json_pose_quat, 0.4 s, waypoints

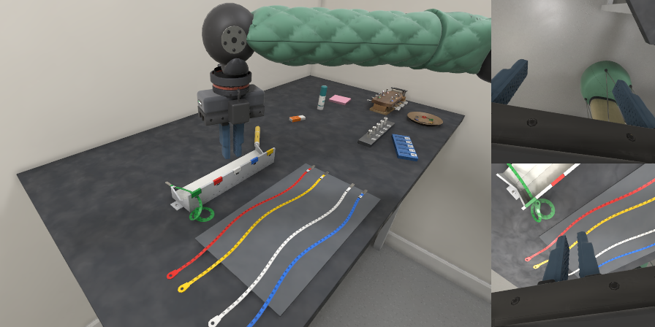R 883 110 162, -1 -1 -100, -26 -97 1, 13. L 567 486 235, 0 0 -100, 0 -100 0, 110. Camera 512 390 442, 63 -54 -56, -63 -77 3
{"right": {"position": [0.883, 0.110, 0.162], "rotation": [0.004, 0.991, -0.131, -0.005], "gripper": 0.013}, "left": {"position": [0.567, 0.486, 0.235], "rotation": [0.000, 1.000, 0.000, -0.001], "gripper": 0.110}}

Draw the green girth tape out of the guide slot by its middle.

{"right": {"position": [0.930, 0.190, 0.094], "rotation": [-0.002, 0.982, -0.189, 0.001]}, "left": {"position": [0.566, 0.486, 0.235], "rotation": [0.001, 1.000, -0.001, -0.001]}}
